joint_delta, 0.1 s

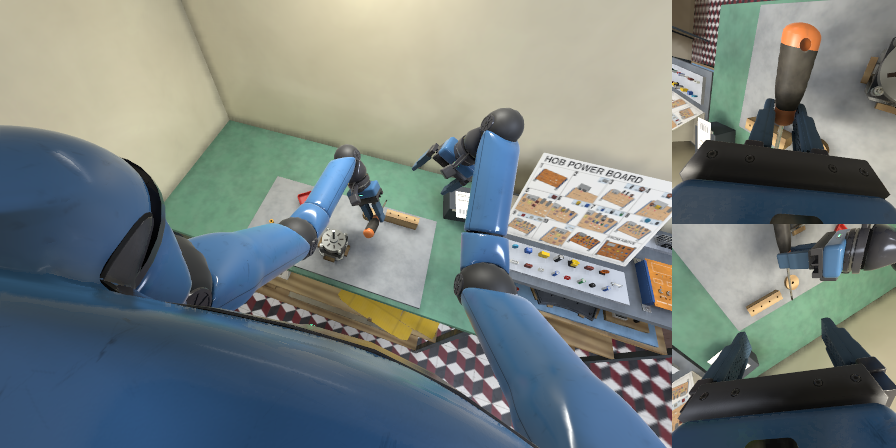R joints -14 41 77 21 -108 30, 639 -1 320, 5 36 -93, 13 92 37, 94. L joints 2 30 56 36 -100 6, 565 106 141, -20 -59 -78, -17 81 -56, 26. Torso joints 803. Base. Head 25 60. Camera 91 28 912, 45 21 -87, 43 -90 0

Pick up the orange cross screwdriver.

R498498503499500502500 L528498499553491625487 B500500500 E499500
